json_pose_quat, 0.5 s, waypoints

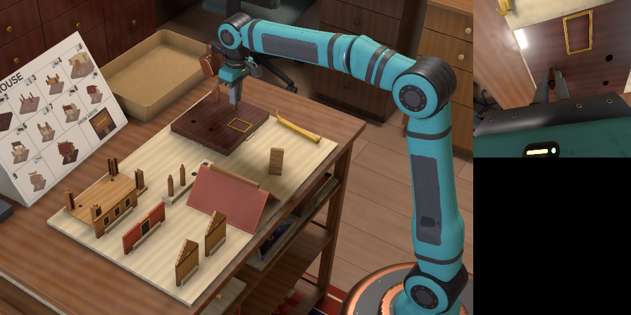R 760 -45 936, 0 0 -100, 0 100 0, 13. Base. Camera -159 1347 2116, 42 -64 -64, -83 -56 2
{"arm": {"position": [0.760, -0.045, 0.936], "rotation": [0.000, -0.001, 1.000, -0.002], "gripper": 0.013}, "base": [0.000, 0.000, 0.000]}

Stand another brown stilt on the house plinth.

{"arm": {"position": [0.760, -0.045, 0.943], "rotation": [0.000, 0.000, 1.000, 0.000], "gripper": 0.026}}
